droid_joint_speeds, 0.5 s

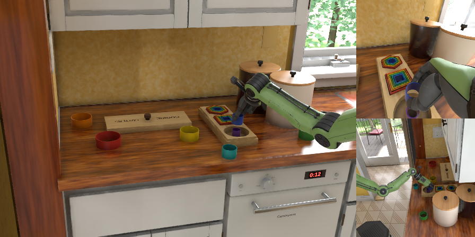R joints 37 39 69 -80 85, 610 -570 89, 43 -2 -90, -4 -100 0, 37, tips 15 19 124, 24 71 126, 6 72 125, -10 43 56. Torso joints 750. Base. Camera 142 872 710, 41 -82 -39, -89 -46 2

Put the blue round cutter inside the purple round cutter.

[-0.12, -0.04, 0.18, -0.09, 0.04, 0.77, 0.000, 0.000, 0.000, 0.000, 0.000, 0.000, 0.000, 0.000, 0.000, 0.000, 0.000, 0.000, 0.000, 0.000, 0.000, -0.002]
